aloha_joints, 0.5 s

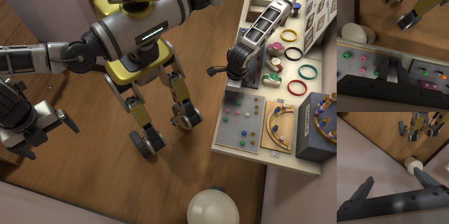R joints 36 116 -8 120 -56 104 -155, 252 -392 271, 0 0 -100, 0 100 0, 110. L joints 105 52 -120 133 -95 70 -62, 313 184 22, 0 0 -100, -63 78 0, 21. Torso joints 354. Base. Camera 627 -238 812, -43 20 -88, 56 82 -9
[1.835, 0.909, -2.097, 2.316, -1.666, 1.229, -1.083, 0.19, 0.622, 2.016, -0.137, 2.099, -0.978, 1.809, -2.714, 1.00, 0.354, 0.000, 0.000, 0.000]

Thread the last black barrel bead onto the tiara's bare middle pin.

[1.834, 0.911, -2.098, 2.320, -1.667, 1.230, -1.081, 0.09, 0.622, 2.017, -0.137, 2.099, -0.978, 1.809, -2.714, 1.00, 0.354, 0.000, 0.000, 0.000]
